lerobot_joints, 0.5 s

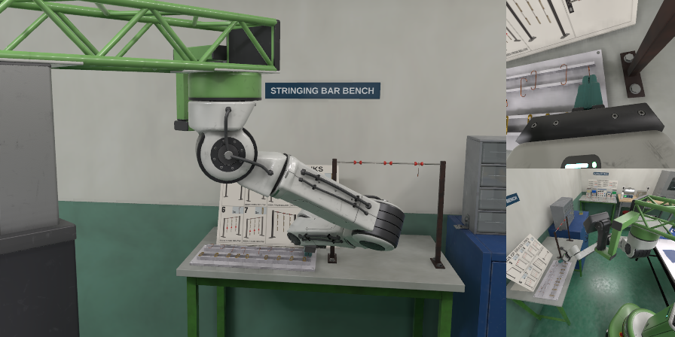R joints 37 65 -112 105 25 -42 -122, 887 241 848, 51 51 -70, 64 -76 -9, 1. Torso joints 427. Base. Camera -325 -743 1337, 69 71 -14, 71 -70 0
{"j1.pos": 36.6, "j2.pos": 65.1, "j3.pos": -111.9, "j4.pos": 105.0, "j5.pos": 25.1, "j6.pos": -41.5, "j7.pos": -122.3, "grip.pos": 1, "t1.pos": 427.2, "forward.pos": 0.0, "left.pos": 0.0, "turn_left.pos": 0.0}

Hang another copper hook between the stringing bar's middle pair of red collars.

{"j1.pos": 39.5, "j2.pos": 68.4, "j3.pos": -111.8, "j4.pos": 110.2, "j5.pos": 26.7, "j6.pos": -42.0, "j7.pos": -122.5, "grip.pos": 0, "t1.pos": 427.2, "forward.pos": 0.1, "left.pos": -0.2, "turn_left.pos": 0.0}
